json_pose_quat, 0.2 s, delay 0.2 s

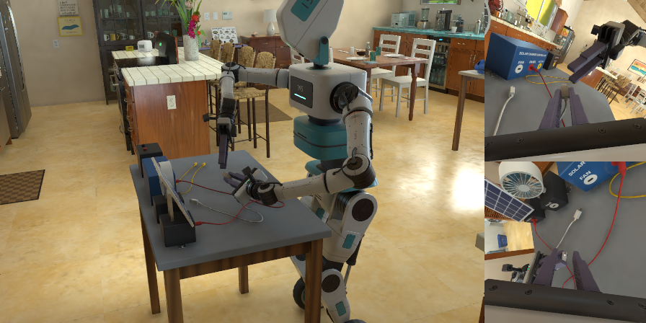R 477 14 134, 30 64 -71, -30 -64 -71, 33. L 467 70 94, 24 -97 -10, -79 -25 57, 17. Base. Camera 897 1615 736, -28 -90 -34, -95 31 -3
{"right": {"position": [0.477, 0.014, 0.134], "rotation": [0.374, -0.902, 0.199, -0.085], "gripper": 0.033}, "left": {"position": [0.467, 0.070, 0.094], "rotation": [0.554, 0.692, -0.263, 0.381], "gripper": 0.017}, "base": [0.000, 0.000, 0.000]}

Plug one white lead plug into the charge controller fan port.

{"right": {"position": [0.469, -0.064, 0.159], "rotation": [0.317, -0.922, 0.204, -0.084]}, "left": {"position": [0.475, 0.063, 0.091], "rotation": [0.499, 0.722, -0.244, 0.412], "gripper": 0.000}}
